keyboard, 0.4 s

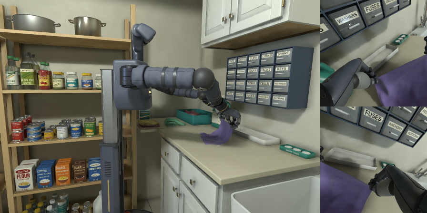R 439 258 1083, 15 95 29, 99 -14 -3, 0, tips 14 44 124, 22 50 126, 4 50 125, -13 47 122, -27 49 110. L 447 263 1288, 13 95 -29, -99 14 3, 0, tips 14 -42 125, 21 -52 126, 4 -49 126, -12 -47 121, -27 -49 109. Base. Camera 1286, 0 13 99, 100 -1 0

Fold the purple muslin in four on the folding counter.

R> d6 f2 L> d6 f1
